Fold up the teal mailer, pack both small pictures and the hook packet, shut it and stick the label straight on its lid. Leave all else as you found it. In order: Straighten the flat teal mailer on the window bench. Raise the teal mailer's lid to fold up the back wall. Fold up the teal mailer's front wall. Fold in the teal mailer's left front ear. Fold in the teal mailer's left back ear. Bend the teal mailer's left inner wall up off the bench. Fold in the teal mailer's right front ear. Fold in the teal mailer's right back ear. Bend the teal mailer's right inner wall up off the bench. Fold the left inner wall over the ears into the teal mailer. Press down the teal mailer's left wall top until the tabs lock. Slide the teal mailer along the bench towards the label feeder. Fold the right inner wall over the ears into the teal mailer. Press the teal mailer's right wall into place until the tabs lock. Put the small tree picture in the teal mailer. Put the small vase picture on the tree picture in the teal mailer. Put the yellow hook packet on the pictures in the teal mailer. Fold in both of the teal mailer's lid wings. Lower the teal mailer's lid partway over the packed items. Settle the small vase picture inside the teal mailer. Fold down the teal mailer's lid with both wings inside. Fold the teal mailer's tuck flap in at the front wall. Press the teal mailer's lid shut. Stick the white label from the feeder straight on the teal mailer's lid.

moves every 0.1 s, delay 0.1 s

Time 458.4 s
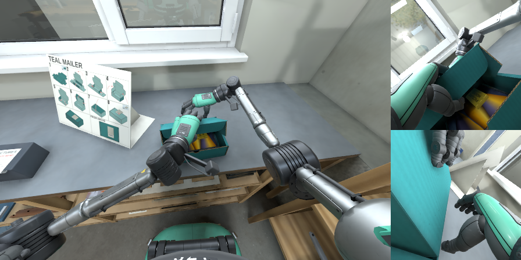C550 R500606362466594500407466488080t515499624i521594625m504594625r488595622l472594607e560576289 L503591328517581556477559422040t516473623i521415626m504420625r487415621l474416610e413593249 E496540

L501506504487501504500t500506501i500503500m500497501
L501505504487501504500t499505500i500502500m500497500
L501504503488500504500t498503500i501502500m500499500
L501505503489500504500t498502500i501502500m500499500
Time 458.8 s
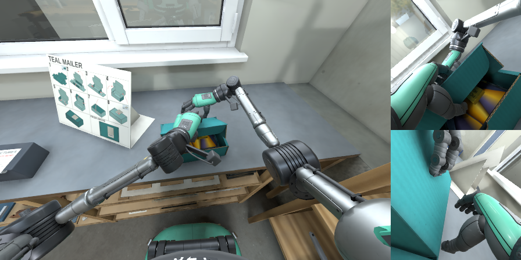C550 R500606362466594500407466488080t515499624i521594625m504594625r488595622l472594607e560576289 L503593328514589543474545415055t517485624i520413625m504416625r487420621l472418609e415592254 E496540

L501505503489500503500t497501500
L501505502492500502500i501503501
Lm500501500
Lt498498500m500501500
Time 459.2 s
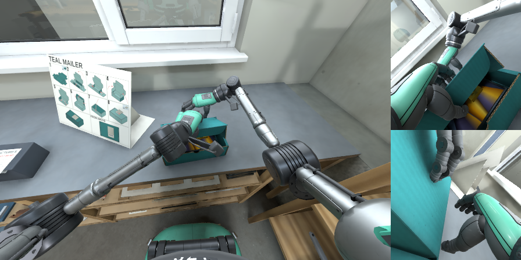C550 R500606362466594500407466488080t515499624i521594625m504594625r488595622l472594607e560576289 L503593329511593534474536411062t517489625i520410625m504414625r487420621l472418609e419591259 E496540

hold
Lt498498500i501504500
L500504500496501502500t500499500i500501500m500501500
L500503498t500501500i500499500m500499500r500499500l500499500
L499503498495500502500t500501500i500499500m500499500r500498500l500498500
L499502497
